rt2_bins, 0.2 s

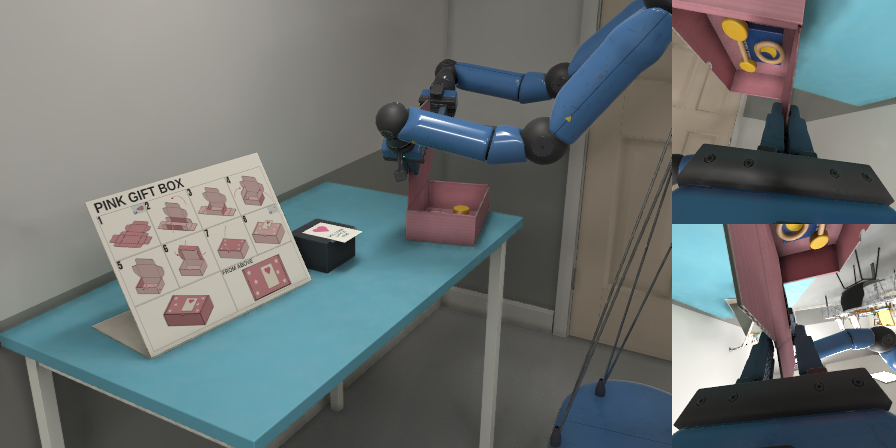R 634 -67 234, -8 88 -47, -100 -9 0, 30. L 616 117 175, 6 -73 -68, 100 8 0, 9. Base. Camera 16 1783 697, 41 -84 -35, -90 -43 -2

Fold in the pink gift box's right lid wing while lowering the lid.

0 129 96 122 128 128 130 164 128 128 128 128 128 128 255 128 128 128
